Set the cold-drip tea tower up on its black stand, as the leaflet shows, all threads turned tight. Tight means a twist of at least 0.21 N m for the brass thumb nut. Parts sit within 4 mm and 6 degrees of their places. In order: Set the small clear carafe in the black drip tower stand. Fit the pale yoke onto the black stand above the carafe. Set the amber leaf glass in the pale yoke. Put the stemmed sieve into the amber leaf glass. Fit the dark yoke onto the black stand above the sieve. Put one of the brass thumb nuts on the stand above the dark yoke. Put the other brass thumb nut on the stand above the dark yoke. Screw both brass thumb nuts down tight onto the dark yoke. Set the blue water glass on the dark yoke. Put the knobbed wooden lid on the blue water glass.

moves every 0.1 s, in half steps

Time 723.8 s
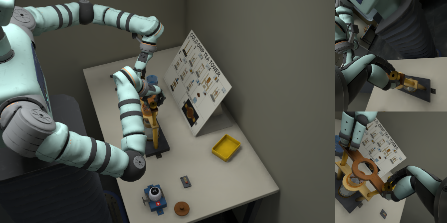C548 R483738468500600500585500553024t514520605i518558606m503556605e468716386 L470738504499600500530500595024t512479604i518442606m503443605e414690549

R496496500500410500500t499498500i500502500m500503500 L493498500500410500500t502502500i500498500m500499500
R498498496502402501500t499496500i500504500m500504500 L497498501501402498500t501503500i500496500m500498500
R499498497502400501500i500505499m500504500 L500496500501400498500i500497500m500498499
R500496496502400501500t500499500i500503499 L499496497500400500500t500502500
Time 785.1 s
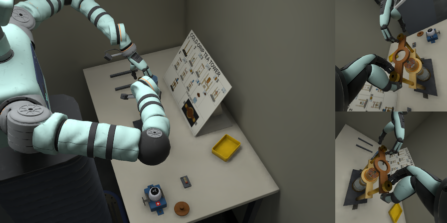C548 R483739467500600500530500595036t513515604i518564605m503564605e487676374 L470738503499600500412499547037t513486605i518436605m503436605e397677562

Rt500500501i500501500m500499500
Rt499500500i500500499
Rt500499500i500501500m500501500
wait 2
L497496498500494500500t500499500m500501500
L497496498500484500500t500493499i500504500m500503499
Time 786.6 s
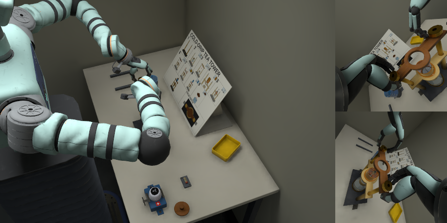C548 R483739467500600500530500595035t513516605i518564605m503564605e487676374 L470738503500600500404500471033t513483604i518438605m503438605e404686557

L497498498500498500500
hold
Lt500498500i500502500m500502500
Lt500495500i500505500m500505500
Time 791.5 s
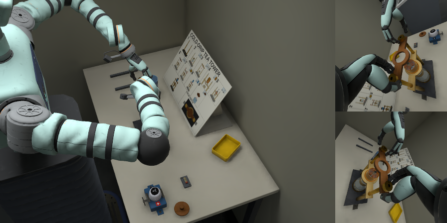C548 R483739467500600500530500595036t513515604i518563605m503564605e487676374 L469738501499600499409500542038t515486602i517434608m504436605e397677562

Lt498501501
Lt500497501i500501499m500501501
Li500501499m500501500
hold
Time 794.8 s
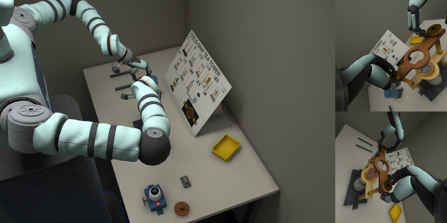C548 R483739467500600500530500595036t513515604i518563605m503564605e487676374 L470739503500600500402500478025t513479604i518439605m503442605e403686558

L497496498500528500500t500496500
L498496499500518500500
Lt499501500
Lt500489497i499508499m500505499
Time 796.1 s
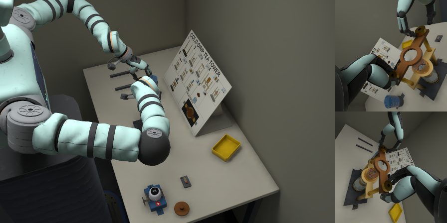C548 R483739467500600500530500595036t513515604i518563605m503564605e487676374 L470739503500600500400500500019t514474604i512442604m502443605e399683560

L499494502500514500500
L499494502498514499500
L498496499498514499500
L498496499501512498500t500464480i505525490m502511495
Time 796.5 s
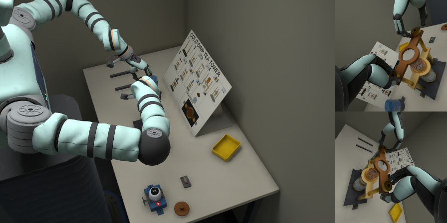C548 R483739467500600500530500595036t513515604i518563605m503564605e487676374 L470739503500600499401500511019t516474604i512442604m502444605e398682561

L498494499501512498500
L499494497500514500500
L500496496500516500500t497465480i498524490e501488503
L500496496500516500500i496522491m501512495
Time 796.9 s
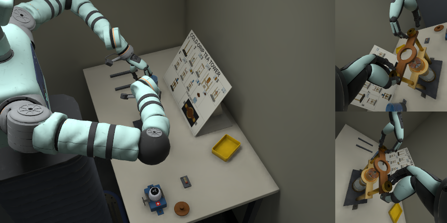C548 R483739467500600500530500595036t513515604i518563605m503564605e487676374 L470739503500600500402500520017t517474604i520444604m503443604e397681561

L500494500500510500500
L501496503500504500500
hold
hold
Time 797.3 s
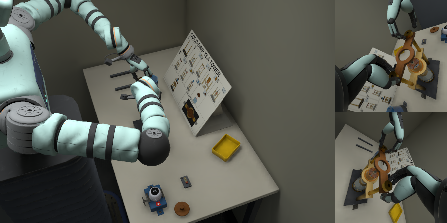C548 R483739467500600500530500595036t513515604i518564605m503564605e487676374 L470739503500600499403500525018t515473604i516444604m502443605e397680561

hold
L501496503500508500500t498466481
L500496504500516500500
L500496504501520498500
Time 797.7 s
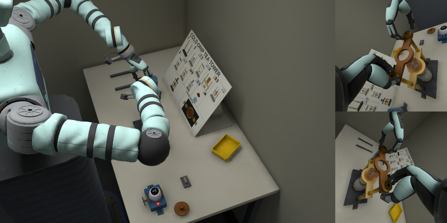C548 R483739467500600500530500595036t513515604i518564605m503564605e487676374 L470739503500600499404500529018t516473604i515444604m502443605e397679562

L501496503503522499500t496466481i502522491
L501496503502522501500
L501496503500520500500
Li496514495m503514494
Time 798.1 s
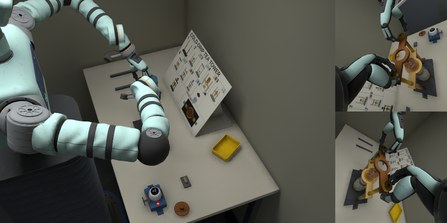C548 R483739467500600500530500595036t513515604i518563605m503564605e487676374 L469739503500600500410500543014t517472603i523449603m501443605e396677562

L503496502500504500500t494467481i494510496m503515494
hold
Lt493468481i496514494m502516493
hold
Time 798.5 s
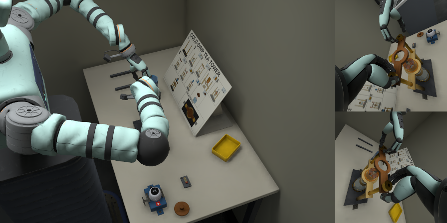C548 R483739467500600500530500595036t513515604i518564605m503564605e487676374 L469739502500600499411500546014t515472603i519448603m503442605e397677562

hold
Ri500499501
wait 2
L501498503500500500500
hold
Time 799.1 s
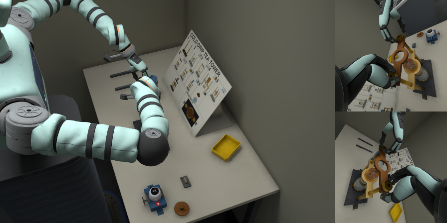C548 R483739467500600500530500595036t513515604i518564606m503564605e487676374 L469739502500600499411500546014t514471603i518449603m503441605e397677562

L502498504
Ri500499499
Ri500500499 Lt497480491i499508497m501511496
Lt499496499i500501500m500502500
Lt500501500i500499500m500499500
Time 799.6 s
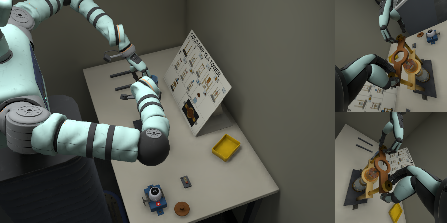C548 R483739467500600500530500595036t513515604i518564605m503564605e487676374 L469739502500600499411500546016t515474604i518448604m503441605e397677562

Lt499501500i500499500m500498500
Lt499500499i500498500m500497500
Lt498501499i500498500m500497500
Lt498509500i500491501m500493500
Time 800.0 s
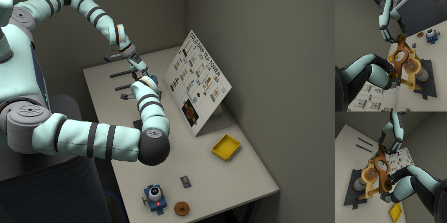C548 R483739467500600500530500595036t513515604i518564605m503564605e487676374 L469739502500600499411500546022t515476603i518445604m503438605e397677562

Lt497512500i499487501
Lt497513501i499486501m501498500
Lt499505501i499495501m501501500
Li500501501
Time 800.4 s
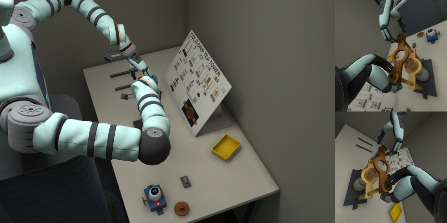C548 R483739467500600500530500595036t513515604i518564605m503564605e487676374 L470739503500600499411500546042t513488604i517432605m503435605e396677562

Lt500498500
hold
Lt500499500
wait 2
L502496501500494500500i500501500
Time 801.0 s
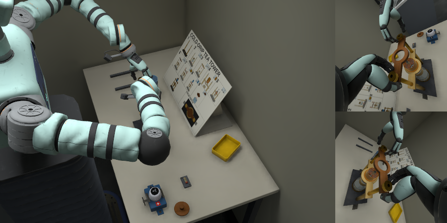C548 R483739467500600500530500595036t513515604i518564605m503564605e487676374 L469739503500600499411500546038t513486604i518435606m504435605e396677562

L502494504501482498500t500492499i500507499m500503500
L501494503503462499500t500498500i500502500m500502500
L498496499502444501500t500492499i500506499m500503500
L498498496501434498500t500502500i500498500m500501500
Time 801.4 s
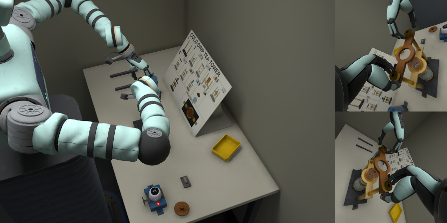C548 R483739467500600500530500595036t513515604i518564605m503564605e487676374 L470739504499600500404499527032t513482604i518439605m504437605e397680561

L498496499501430498500
L498496499501436498500t500504501
L499498497501448498500
L499498497500470500500
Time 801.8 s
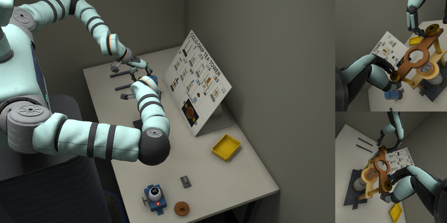C548 R483739467500600500530500595036t513515604i518564605m503564605e487676374 L470739504501600500403501475034t513484604i518438605m504438605e403686558

hold
hold
hold
hold
Lt500496500i500502500m500503500
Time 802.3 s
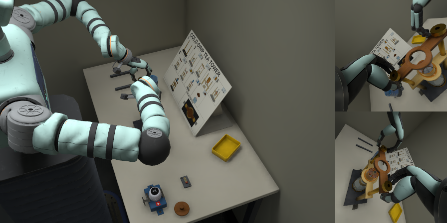C548 R483739467500600500530500595036t513515604i518564605m503564605e487676374 L470739503500600500404500471034t513484605i518437605m504438605e404686557

Lt500494500i500505500m500505500
Lt500494500
Lt500494500i500505500m500505500
Lt500495500i500499500m500505500
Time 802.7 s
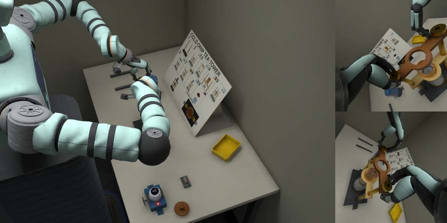C548 R483739467500600500530500595036t513515604i518564605m503564605e487676374 L470739503500600500404500471024t513479605i518441605m504443605e404686557

Lt500500499i500499500m500505500
Lt501485495i500510497m500504498
Lt503471488i499520494m500509496
Lt503470488i499520494
L497498498500510500500i499519494m500510496
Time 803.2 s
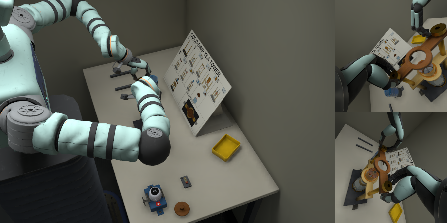C548 R483739467500600500530500595036t513515604i518564605m503564605e487676374 L470739503500600500404500471020t512476604i517443605m503445605e404686557

L497498498500522500500t504471488i499520493
L498498499500532500500t504471487
L498498499500536500500t503467484i500524491m501511495
L497498498500536500500t503464481i501526489m502512495
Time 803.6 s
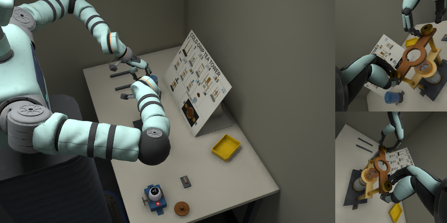C548 R483739467500600500530500595036t513515604i518564605m503564605e487676374 L470739504500600500400500492019t516475604i516442605m502446605e400684559

L498498496500534500500t501463480i500528488
L499496497500522500500
hold
Lt497464480m501512494
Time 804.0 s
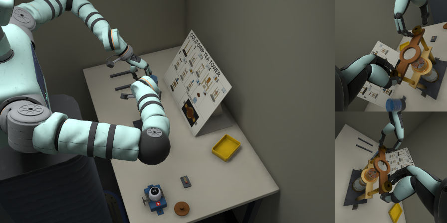C548 R483739467500600500530500595036t513515604i518564605m503564605e487676374 L470739504500600500400500508018t519475604i519442605m503446605e398682561

hold
L499496494500502500500
L499496494500512500500
L499496494500522500500
L499496494500516500500t495464480
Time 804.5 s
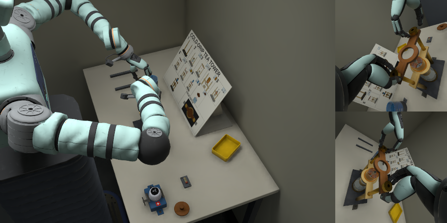C548 R483739467500600500530500595036t513515604i518564605m503564605e487676374 L470739504501600500401500517017t519474604i519442605m502447605e397681561

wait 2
Lt498472487i498522492m501509496
Lt497490497i499508498m501503499
Lt500501500i501500500m500499500
L499496494500502500500t499501500i501499500m500498500
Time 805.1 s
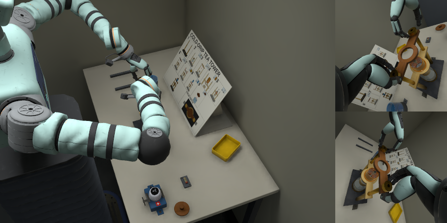C548 R483739467500600500530500595036t513515604i518564605m503564605e487676374 L470739504501600500402501518020t520476604i518441606m502446605e397681561

Lt499502500i501498500m500497500
Lt499502500i500498500m500497500
Lt498506500i500495500m501494500
Lt496508500i500495500m501492500
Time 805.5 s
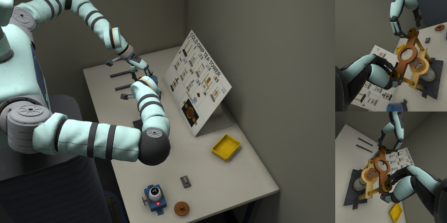C548 R483739467500600500530500595036t513515604i518564605m503564605e487676374 L470739503501600500402500519028t519480604i518437606m502441605e397681561

Lt495507500i500497499m501493500
Lt495504500i499500499m501497500
Li499501500
hold
hold
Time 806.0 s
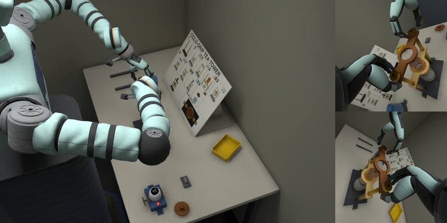C548 R483739467500600500530500595036t513515604i518564605m503564605e487676374 L470739504500600500402500519036t514485604i518436605m503436605e397681561

hold
R499482497t500495500i500505500m500505500 L497482498t499506500i500494500m500494500
R500466496502502501500 L497468501t499512500i500488500m500488500
R504464486504512505500 L499466509494492498500t499516500i500484500m500484500
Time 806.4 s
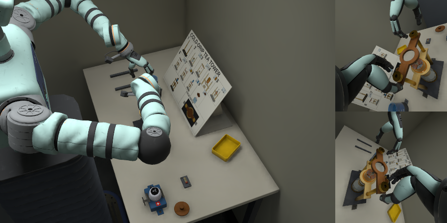C548 R484734467500600501532499595044t513511604i518568605m503568605e487674373 L470735504501600500402501518052t513492604i518428606m503428605e397679562

R510470473508520510500 L499472516488482497500t500518500i500483499m500482500
R516488463511528512500 L498490525483476496500t500514499i500490500m500487500
R519506460515532514500 L501510529482472495500t500508499i500493499e471506508
R520518458515532514500 L500522531482470495500
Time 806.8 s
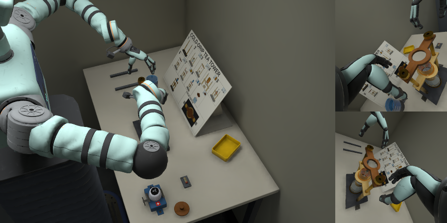C548 R487733460492599509549496587045t513510604i518568605m503569605e485675363 L470734509504599489400504501081t512508604i518415605m503414605e391678564

R521522456515532514500 L498528532483470494500
R520526454516532512500 L496530536483470494500i500499500
R518528452517532511500 L497530538481472493500
R518534450516532512500 L495534542482472491500
